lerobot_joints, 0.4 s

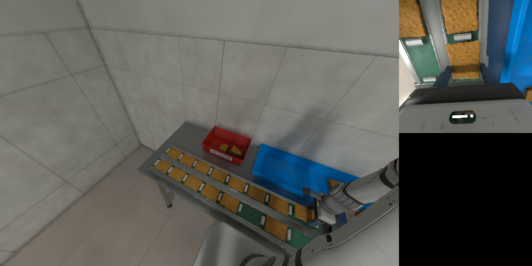R joints 26 32 130 0 19 64, 413 -170 83, -1 1 -100, 100 0 -1, 69. Torso joints 597. Base. Head 29 44. Camera -4 190 792, 63 36 -69, 49 -87 0
{"j1.pos": 25.8, "j2.pos": 31.8, "j3.pos": 130.1, "j4.pos": 0.3, "j5.pos": 18.6, "j6.pos": 64.1, "grip.pos": 63, "t1.pos": 596.5, "forward.pos": 0.0, "left.pos": 0.0, "turn_left.pos": 0.0, "pan.pos": 29.4, "tilt.pos": 43.6}

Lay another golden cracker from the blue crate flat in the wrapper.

{"j1.pos": 25.9, "j2.pos": 32.7, "j3.pos": 129.8, "j4.pos": 0.1, "j5.pos": 18.1, "j6.pos": 63.7, "grip.pos": 61, "t1.pos": 596.5, "forward.pos": 0.0, "left.pos": 0.0, "turn_left.pos": 0.0, "pan.pos": 29.4, "tilt.pos": 43.6}
